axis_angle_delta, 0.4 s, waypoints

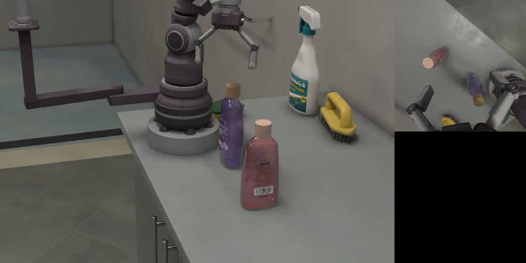R 249 11 263, 11 -5 -99, -61 -79 -2, 92. Camera 1335 -376 639, -87 27 -40, 29 96 1

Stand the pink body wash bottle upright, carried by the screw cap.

position: 6.0 3.7 -3.3; rotation: -0.25 -0.79 0.56 26.5
